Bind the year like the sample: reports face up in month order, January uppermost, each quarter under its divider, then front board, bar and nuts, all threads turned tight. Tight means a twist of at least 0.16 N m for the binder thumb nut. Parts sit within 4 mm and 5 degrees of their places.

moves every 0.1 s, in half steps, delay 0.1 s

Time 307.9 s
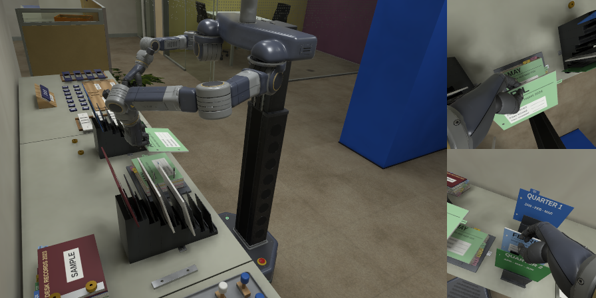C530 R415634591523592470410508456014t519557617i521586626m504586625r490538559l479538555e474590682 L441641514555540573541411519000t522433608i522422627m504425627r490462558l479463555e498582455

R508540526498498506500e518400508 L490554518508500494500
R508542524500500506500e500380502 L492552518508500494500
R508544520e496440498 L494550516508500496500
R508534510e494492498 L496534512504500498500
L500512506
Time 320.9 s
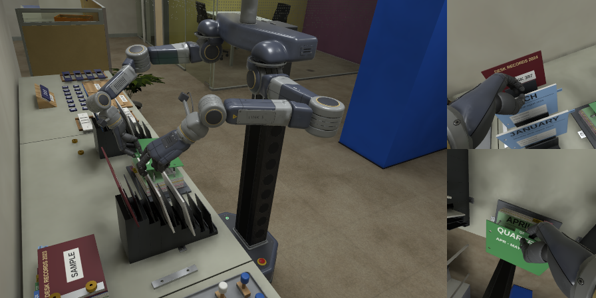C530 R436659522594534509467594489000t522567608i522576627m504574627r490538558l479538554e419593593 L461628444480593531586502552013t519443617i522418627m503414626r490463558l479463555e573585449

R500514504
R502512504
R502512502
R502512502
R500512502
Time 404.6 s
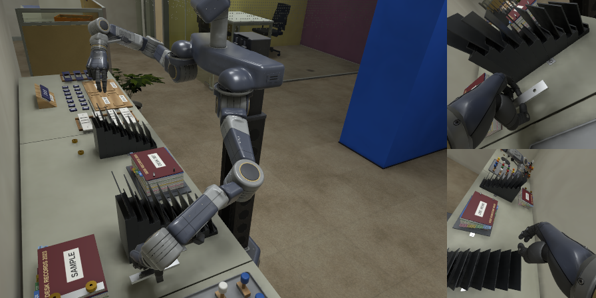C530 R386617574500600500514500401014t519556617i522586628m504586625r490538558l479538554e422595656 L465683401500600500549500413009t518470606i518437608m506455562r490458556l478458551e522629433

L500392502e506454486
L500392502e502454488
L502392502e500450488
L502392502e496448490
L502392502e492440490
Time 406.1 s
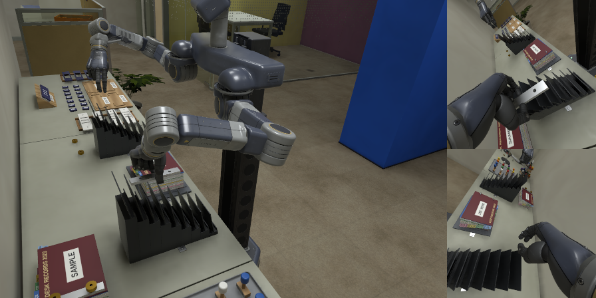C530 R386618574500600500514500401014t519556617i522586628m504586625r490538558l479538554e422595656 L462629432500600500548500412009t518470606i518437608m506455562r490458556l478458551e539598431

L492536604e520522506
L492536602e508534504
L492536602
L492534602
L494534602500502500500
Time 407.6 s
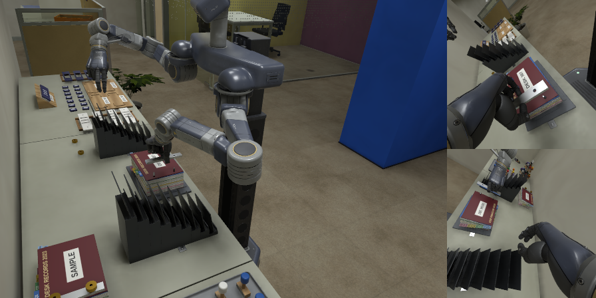C530 R386618574500600500514500401014t519556617i522586628m504586625r490538558l479538554e422595656 L456661506500600500546500411009t518470606i518437608m506455562r490458556l478458551e521611428

L502510500
hold
hold
L502498500
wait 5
L502500498
hold
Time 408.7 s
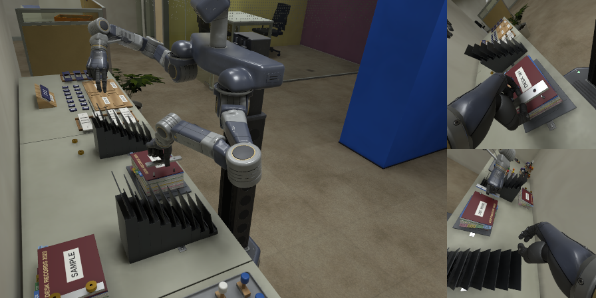C530 R386618574500600500514500401014t519556617i522586628m504586625r490538558l479538554e422595656 L456665506500600500546500411009t518470606i518437608m506455562r490458556l478458551e521614429

hold
hold
L502514500
L502528500502500500500
L500530498504502502500
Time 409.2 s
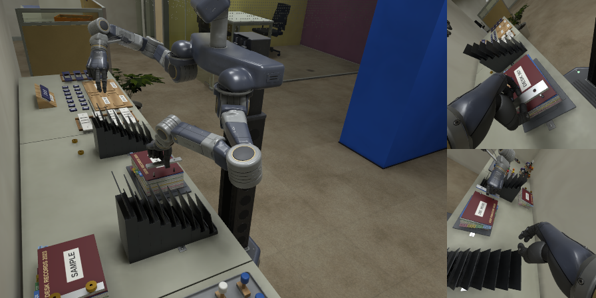C530 R386618574500600500514500401014t519556617i522586628m504586625r490538558l479538554e422595656 L456668506500600500547500411009t518470606i518437608m506455562r490458556l478458551e522614429

L502526498
L502520500
L502514500
L502510500
L502508500
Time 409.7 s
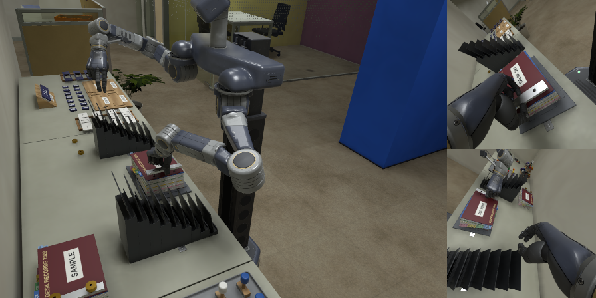C530 R386618574500600500514500401014t519556617i522586628m504586625r490538558l479538554e422595656 L456673506499600502546502411009t518470606i518437608m506455562r490458556l478458551e524619430

L502510500
L502514500
L502516500
L502516500
hold
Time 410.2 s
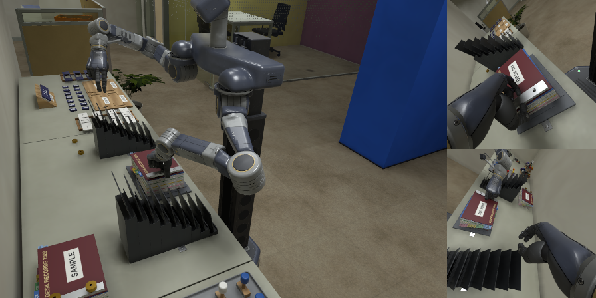C530 R386618574500600500514500401014t519556617i522586628m504586625r490538558l479538554e422595656 L456678506499600502546502411009t518470606i518437608m506455562r490458556l478458551e524621430

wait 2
Rt500498501i500501500
Rt498485507i498506500m500489498r500500501
Rt497461510i496513498m500467480l500500501
Rt497444506i494516496m501460461r500501505
Rt498447499i494513496m502472458l500501504
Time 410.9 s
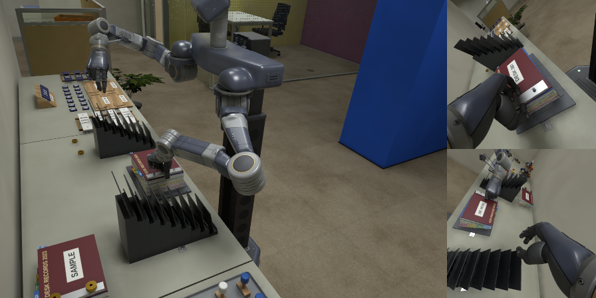C530 R386618574500600500514500401026t517541624i521593627m504572620r490537559l479538555e422595656 L455678506499600502546502411009t518470606i518437608m506455562r490458556l478458551e524621431

hold
Ri499503499m501497490
Rm500499494r500501501
Rr500501501l500500501
Rr500501501 Lt499498499i501507497r500499500
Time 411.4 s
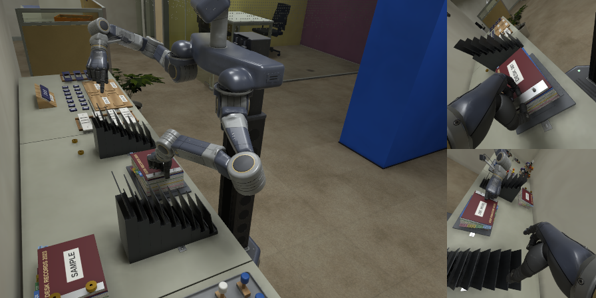C530 R386618574500600500514500401070t515489623i515606624m506543578r490539564l479539558e422595656 L456678506499600502546502411009t518470606i518437608m506455562r490458556l478458551e524621431

Rr500501501
Rr500501501
Rr500501501 L502500500
hold
hold
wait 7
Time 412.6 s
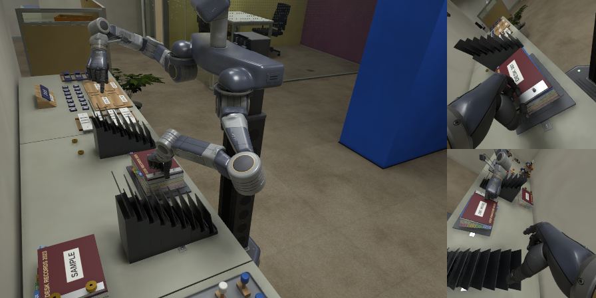C530 R386618574500600500514500401071t515488623i515606624m506543575r490540566l478539559e422595656 L456678506499600502546502411009t518470606i518437608m506455562r490457556l478458551e524621431

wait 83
R476506498500492500500t500504501i499496501 L502498500i501506498
R450516493500484500500t500515501i499484501 Lt500499500i501503499e498494498
R432534491500480500500t500516499i500483498 L500496500t500501500i500499500
R426550491500478500500t500514495i500486494e453518457 L500494500t500502500i500498500
R434564491500480502500t500511488i501487483 L502484500t500503500i500497499
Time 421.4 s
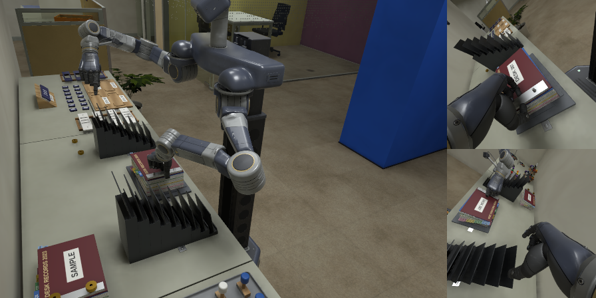C530 R376622573500600500523500403051t515501624i515591624m506543575r490540566l478539559e415598650 L455678506499600502546502411010t518471607i518437608m506455562r490457556l478458551e524621430

R446574493500484502500t501511485i501489486 L504468498502498500500t499505501i499496499
R456586495500486502500t501511488i501490491e473538468 L506448492500494500500t499508501i499492500m500501504r500501502l500501501e510470496
R464592495500488502500t500504497i500498499m500500499e480538472 L510432482500488500500i499493500m500501506r500502506l501502505e526458496
R472594498500492502500t501512496i502490496m500500497r500500498l501501498e484540476 L517428462500478500500t499503499m500500506r500501504l500502504
R476594498500492500500t500503498i500499499m500501500r499500500l501500500e486544474 L523430444500468500500m500500506r500503504l500500504
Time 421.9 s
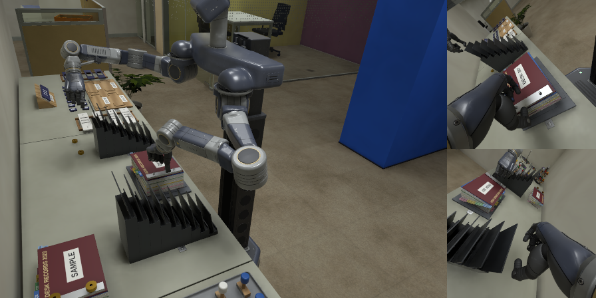C530 R361644571500600500538500408026t516517608i516574609m506543574r490540566l478539559e406607641 L456667504499600502550502413022t517479608i517428608m506456566r490458558l478459552e527615429

R478594498500492502500t500505498i501492497m500500499r500500499e486542472 L527434434500464498500t500500499m500500505r500502504l500501504
R478594498502494502500t500497500i499503502m500500501r500500501e488542470 L527436432500462498500m500501505l501501504
R480592498502494502500m500500501r500500501l500500501e489538468 L525436432500462500500
R482590498500494500500i499505501e493536468 L525438434500462500500r500500502l501500502
R488584498i500502500e494534472 L527438434500464498500r500499501
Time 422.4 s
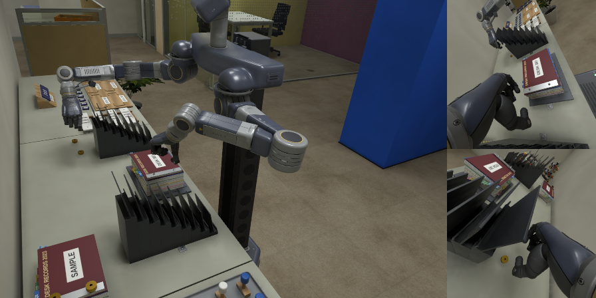C530 R354670570500600500545500411021t516521607i517571608m506543574r490540566l479539559e403619633 L463648487499600502576502435023t517480606i517427608m506456574r490461564l479461559e552605437

R492578498500498502500e496530476 L527436434498464498500r500499501
R498564500 L525436434498462498500e543492533
R500550500 L525438434500462498500e522520520
R502526502 L523440436500464498500e504536504
R502506500 L523442440500466498500e492538494
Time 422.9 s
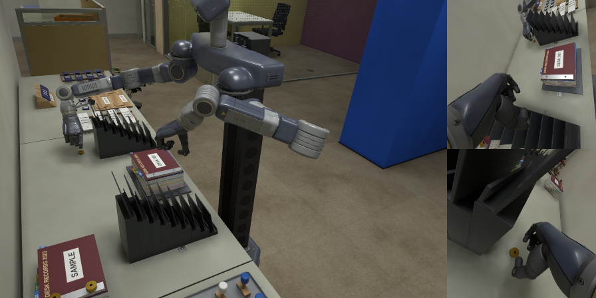C530 R352690570500600500547500412023t516520607i517573608m506544574r490540566l479539560e402626627 L469631469499600501594501465023t517480606i517427608m506457574r490460566l479461560e567603448

L521452450500472500500e490528494
L515464464498480500500e490514492
L508480482498490498500e490506490
Le496498494
hold
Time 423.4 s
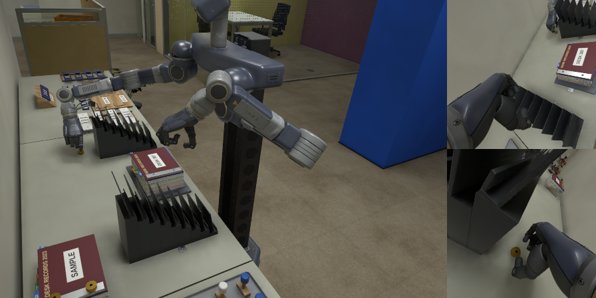C530 R352691570500600500546500411023t516520607i517573608m506544574r490540566l479539560e402627627 L474620457499600500599501487023t517480606i517427608m506457574r490460566l479461560e565610447

L502500500500500500500
hold
hold
hold
hold
R500514500
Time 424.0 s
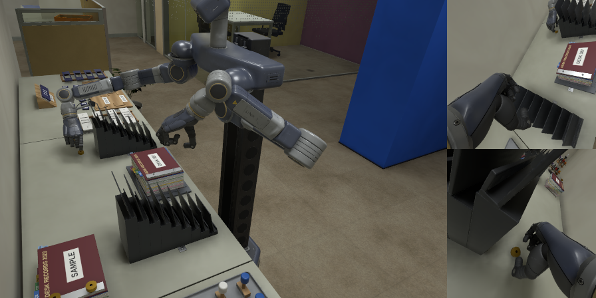C530 R352691570500600500546500411023t516520607i517573608m506544574r490540566l479539560e402627627 L474620457500600500599500487023t517480606i517427608m506457574r490460566l479461560e565609447

R498530500
R500532498
R500526498
R500520500
R502516502
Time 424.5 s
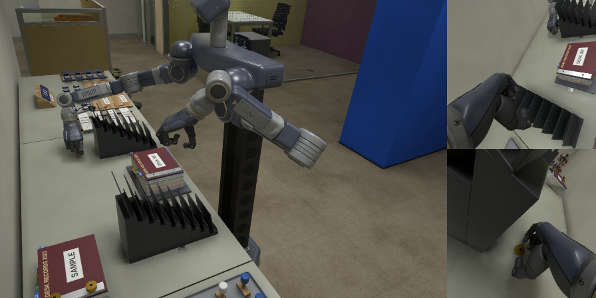C530 R352697570500600500547500411023t516520607i517573608m506544574r490540566l479539560e402630624 L474620457500600500599500487023t517480606i517427608m506457574r490460566l479461560e565609447

R502510502
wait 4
R502498500
hold
hold
Rt500504500i500496500
Rt501505500i501495500
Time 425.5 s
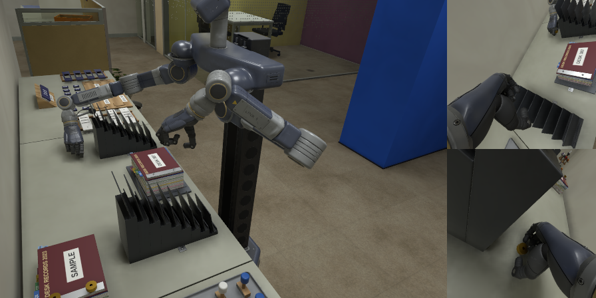C530 R352700570500600500546500411023t516520607i517573608m506544574r490540566l479539560e402631623 L474620457500600500599500487023t517480606i517427608m506457574r490460566l479461560e565609447

Ri501495500
Rt501503500i501495500
Rt500502500i500495500
Rt500502500i500495500
Rt500502500i500495500
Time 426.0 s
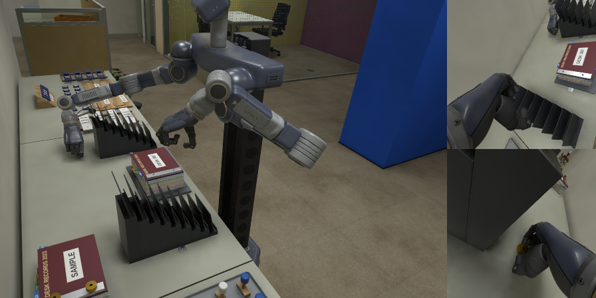C530 R352700570500600500546500411013t517526607i518566608m506544574r490540566l479539560e402631623 L474620457500600500599500487023t517480606i517427608m506457574r490460566l479461560e565609447

Rt500503500i500497500
Rt500501499i500498499
Rt500503498i501496498m500500497r500500498l500501498
R502496500t500505497i501494496r500500497l501500497
R502486500m500500497l501500497
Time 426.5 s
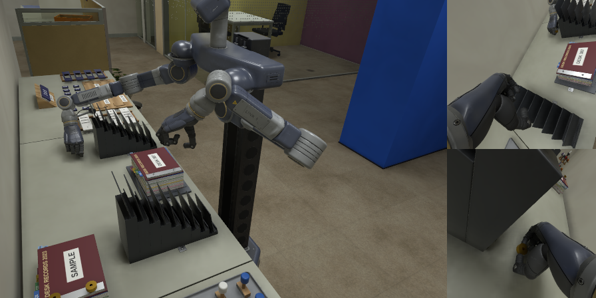C530 R352700570500600500546500411011t517527606i518563608m506543574r490540566l479539559e402631623 L474620457500600500599500487023t517480606i517427608m506457574r490460566l479461560e565609447

R502472502t501506498i501493497m500500497r500500497l501501497
R502452502500496500500m500500497r500500497l501500497
R502432500500494500500m500500497l500500498e488466508
R500410500500492500500t500505498m500500497r500500497l500500498e488454510
R502396502500490500500e488450510
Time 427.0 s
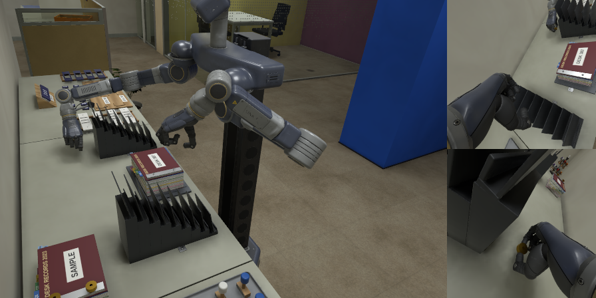C530 R352692570500600500548500412009t518529606i518563608m506544569r490540561l479539555e402627626 L474620457500600500599500487023t517480606i517427608m506457574r490460566l479461560e565609447

R502390500498488498500m500500497r500501497l500501498e486448502
R502390500498488498500e488450498
R502390500500488500500m500500497r500501498l500501498e486446494
R502390500500490500500e484442490
R504388498500490500500e486442486
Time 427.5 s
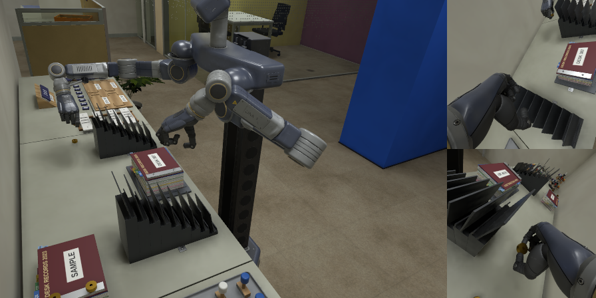C530 R352660570500600500558500418009t518529606i518563608m506544564r490541557l479540552e398612627 L474620457500600500599500487023t517480606i517427608m506457574r490460566l479461560e565609447

R512392496500488500500m500502499r499501499l500501499e490450486
R534406485500486500500e496458494
R558424471500486498500e500470502
R581456459500486498500e506492512
R593488454500488500500e508508518
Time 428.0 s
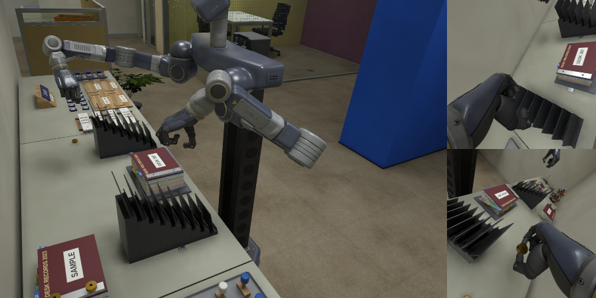C530 R358634566500600500567500426010t518529606i518563608m506545562r490542556l478542551e397600627 L474620457500600500599500487023t517480606i517427608m506457574r490460566l479461560e565609447

R597504452500488500500e506516516
R599510450500490498500e504512508
R599514450498490498500e504516506
R599512450498490500500e498514496
R599512450500490500500e494514488
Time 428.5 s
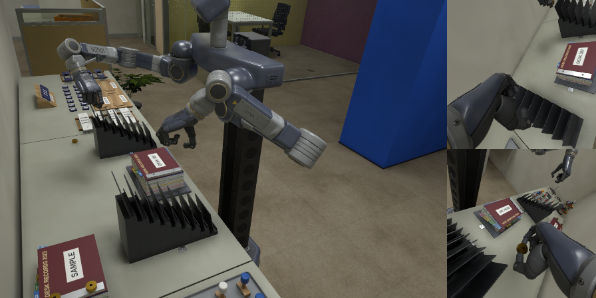C530 R382634554500600501574500433010t518529606i518563608m506546562r490542556l478542551e399602630 L474620457500600500599500487023t517480606i517427608m506457574r490460566l479461560e565609447

R599514450500490498500e490508482
R597512450498490498500e488506476
R597512450498490500500e485504464
R597512450498490500500e483502458
R599512452498488498500e481504446
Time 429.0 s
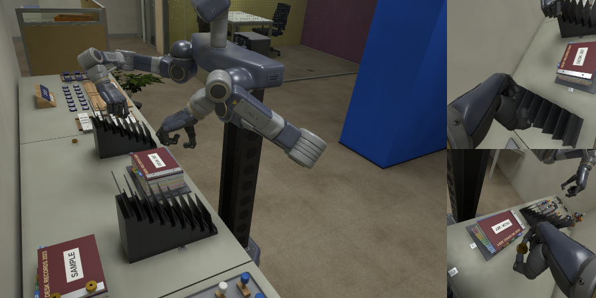C530 R411637538500600500581501441010t518529606i518563608m506546562r490542556l478542551e396604624 L474620457500600500599500487023t517480606i517427608m506457574r490460566l479461560e565609447

R597510452500488498500e479496438
R597512450500490500500
R597512450498490500500
R597512452498490500500e487492414
R597514454498490500500e494488408
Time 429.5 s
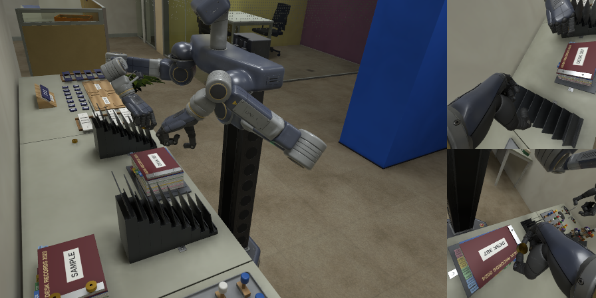C530 R438641524500600500587500451010t518529606i518563608m506546562r490542556l478542551e391603606 L474620456500600500599500487023t517480606i517427608m506457574r490460566l479461560e565609446

R593520454498488500500e498496406
R583540459498488498500e507514412
R569558465498486498500e509526426
R544572477498486500500e511538446
R524580490498486500500e511544468 L500498504
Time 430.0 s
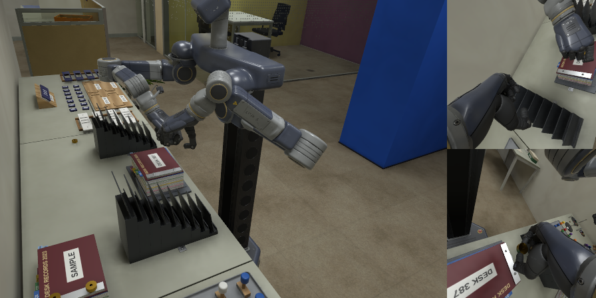C530 R462650512500600500592500461010t518529606i518563608m506546562r490542556l478542551e392604581 L474620456500600500599500487023t517480606i517427608m506457574r490460566l479461560e565609447

R510572498500488500500e506540486
R504556502500490500500e506536492
R500530502e502520500
hold
hold
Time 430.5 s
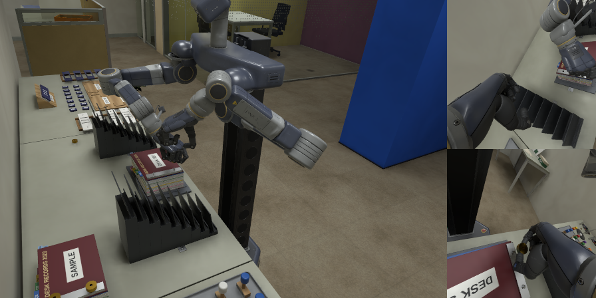C530 R465667510500600500596500471010t518529606i518563608m506546562r490542556l478542551e394613576 L474620457500600500599500487023t517480606i517427608m506457574r490460566l479461560e565609447

hold
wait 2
R498500502 B499500500
R496500500 B497500500
R494498498 B496500500
R492498496 B494500500
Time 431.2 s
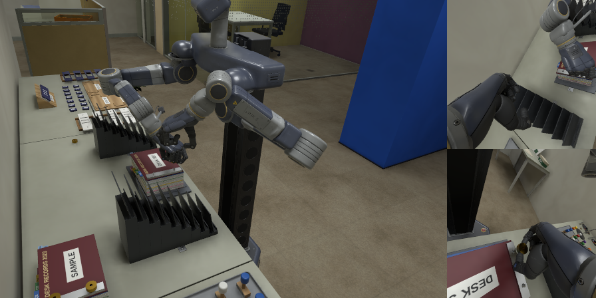C530 R465667510500600500596500470010t518529606i518563608m506546562r490542556l478542551e394613577 L474620457500600500599500487023t517480606i517427608m506457574r490460566l479461560e565609447

R486498496 B492500500
R484498494 B490500500
R482500494 B489500500
R480500492 B488500500
R478498490 B487500500
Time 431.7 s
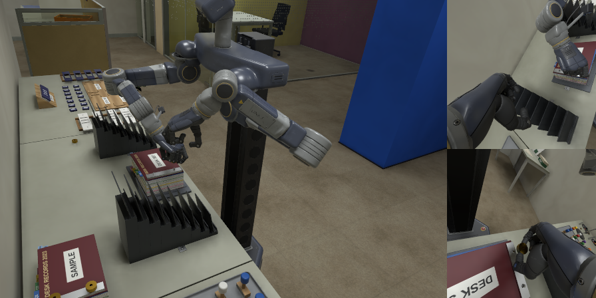C530 R465667510500600500596500470010t518529606i518563608m506546562r490542556l478542551e398614579 L478620459500600500599500487023t517480606i517427608m506457574r490460566l479461560e569609449

R474498488e500496498 B486500500
R474498488e500496498 B485500500
R474500490 B484500500
R474500490 B484500500
R472498488 B484500500
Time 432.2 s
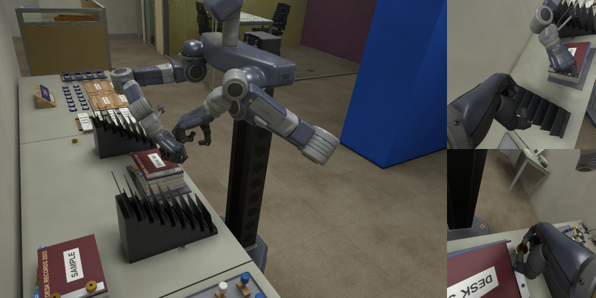C530 R465667510500600500596500471010t518529606i518563608m506546562r490542556l478542551e405614583 L485620463500600500599500487023t517480606i517427608m506457574r490460566l479461560e576609453

R472498488 B484500500
R474500488e500496496 B484500500
R476500488e500494494 B485500500
R476498488 B486500500
R476498490 B487500500
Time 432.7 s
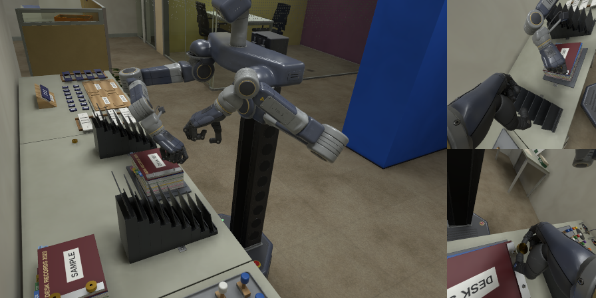C530 R465667510500600500596500470010t518529606i518563608m506546562r490542556l478542551e413614586 L493620467500600500599500487023t517480606i517427608m506457574r490460566l479461560e584609457

R478498492 B488500500
R482500494 B489500500
R484500494 B490500500
R486498494 B491500500
R488498496 B493500500
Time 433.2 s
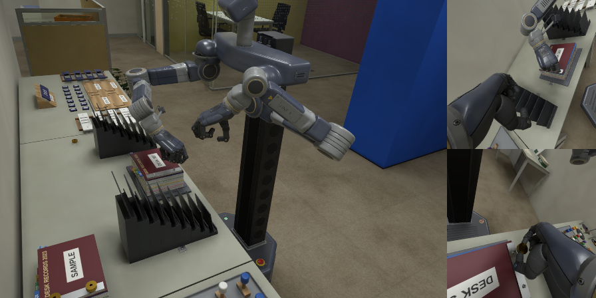C530 R465667510500600500596500470010t518529606i518563608m506546562r490542556l478542551e419615588 L499620470500600500599500487023t517480606i517427608m506457574r490460566l479461560e590609460

R492498498 B495500500
hold
B499500500
hold
R500498502
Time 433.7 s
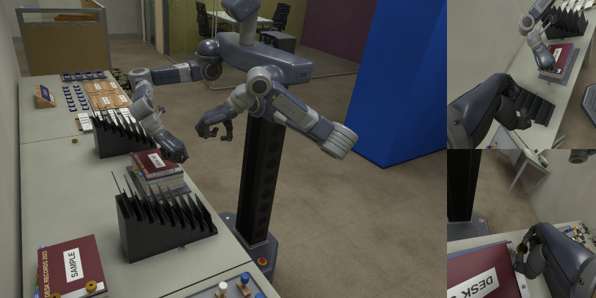C530 R465667510500600500596500470010t518529606i518563608m506546562r490542556l478542551e421615589 L501620471500600500599500487023t517480606i517427608m506457574r490460566l479461560e592609461

hold
hold
Rt499504498i502492497r500501500
hold
hold
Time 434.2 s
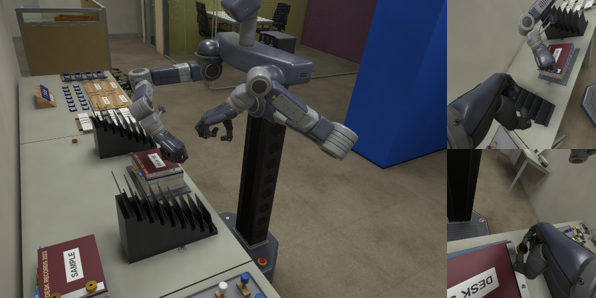C530 R465667510500600500596500470010t517529606i518563608m506546562r490542556l478542551e421615589 L501620471500600500599500487023t517480606i517427608m506457574r490460566l479461560e592609461

hold
Re502498500 L502500504e500500502
R502500502 Le502498504
Re502490498 Le504494506
R502502504e502486500 Le504492506
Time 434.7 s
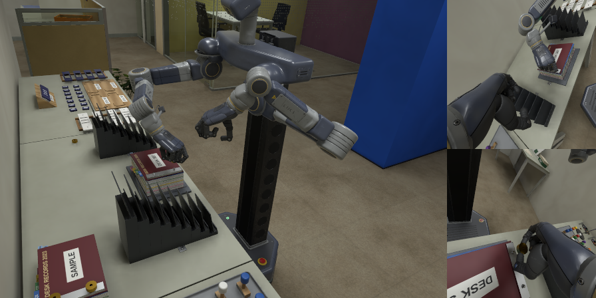C530 R465667510500600500596500470010t517529606i519563608m506546562r490543556l478542551e422614589 L501620471500600500599500487023t517480606i517427608m506457574r490460566l479461560e592609462

Re504484500 L500500502e504492508
Re506482500 Le504492512
R500500502e506480498 Le506490514
Re506480498 Le506490514
Re506482498 Le504492512
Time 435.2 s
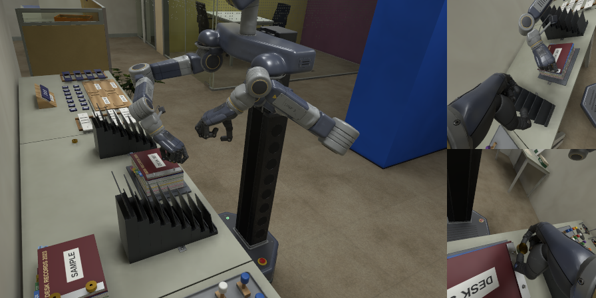C530 R465667510500600500596500470010t517529606i519563608m506546562r490543556l478542551e423609589 L501620471500600501599500487023t517480606i517427608m506457574r490460566l479461560e594607465

R502498502e504486498 L502498504e502492510
Re504488498 Le502492508
R500496504e504492498 L500496502e500494506
Re502494500 L500496502e498496502
R500498502
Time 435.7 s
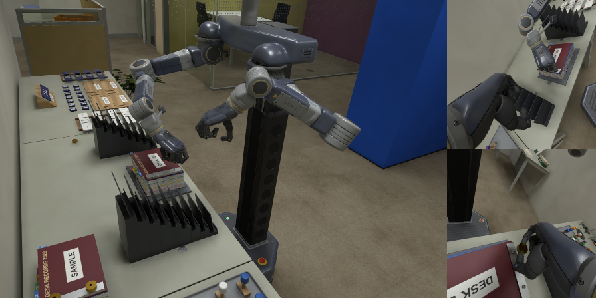C530 R465667510500600500596500470010t517529606i519563608m506546562r490543556l478542551e424605589 L501620471500600500599500487023t517480606i517427608m506457574r490460566l479461560e595605468

Rt501504498
hold
hold
R502508504
R500518504
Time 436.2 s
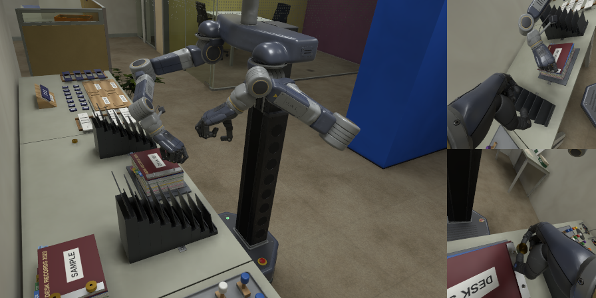C530 R465667510500600500596500470010t517529607i519563608m506546562r490543556l478542551e424605588 L501620471500600500599500487023t517480606i517427608m506457574r490460566l479461560e595604468

R500522504
R500520504
R502514504
R502508502
R500506502
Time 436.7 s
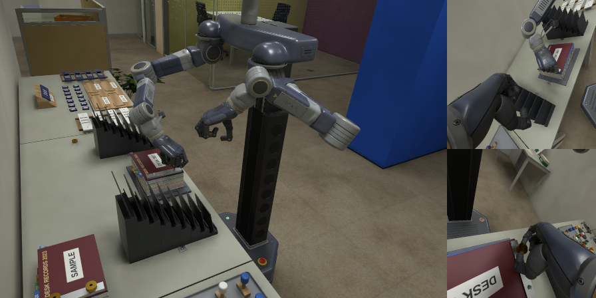C530 R465672510500600500596500470010t517529607i519563608m506546562r490543556l478542551e425608589 L501620471500600500599500487023t517480606i517427608m506457574r490460566l479461560e595604468

R500506502
R500506502
R500504502
R500504504
R502504504
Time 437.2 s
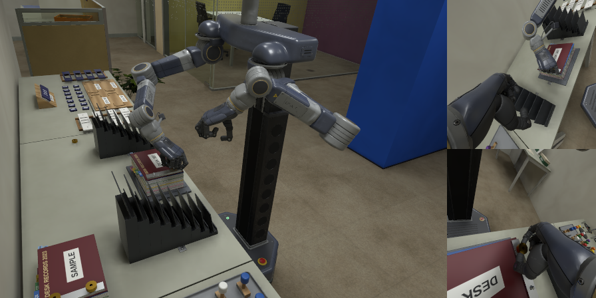C530 R465674510500600500596500470010t517529607i519563608m506546562r490543556l478542551e425609588 L501620471500600500599500487023t517480606i517427608m506457574r490460566l479461560e595604468

hold
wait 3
Rt501504498i500492496
hold
hold
R500500502500524500500e494500520
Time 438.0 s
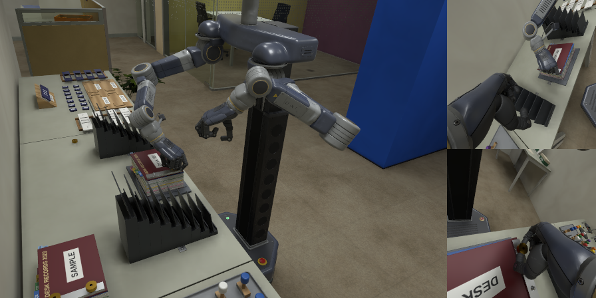C530 R465675510500600500596500470010t517529607i518563608m506546562r490543556l478542551e426610589 L501620471500600500599500487023t517480606i517427608m506457574r490460566l479461560e595604468

R500500502500548500500t501505498
R498500504500566500500t501505498e485492552
R498500504500578502500
R498500506500580502500
R500500506498574500500e497506538
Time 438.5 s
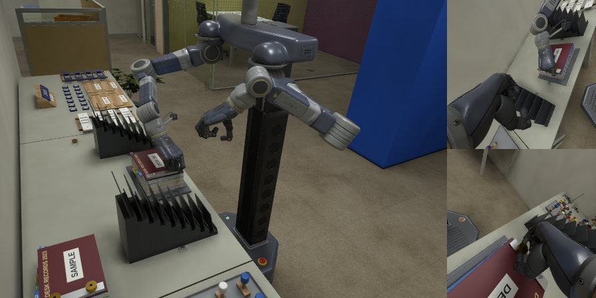C530 R465675510500600501577500436010t518529607i518563608m506546562r490543556l478542551e422608598 L501620471500600500599500487023t517480606i517427608m506457574r490460566l479461560e595604468

R502500506500572500500e513548538
R502500506500574500500e526568530
R502500506500576502500
R502500504500580502500
R502500504500592502500
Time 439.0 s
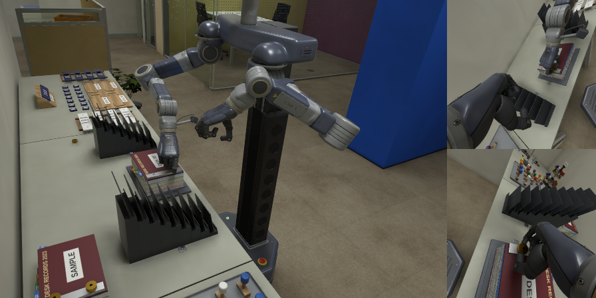C530 R464675511501600501510501400010t517530607i518563608m506546562r490543556l478542551e426618607 L501620471500600500599500487023t517480606i517427608m506457574r490460566l479461560e595604468

R502500504500600502500
R502500504500604502500e565566439
R502498504500606502500
R502498502502606502500e563534411
R504500504502600502500e552510409
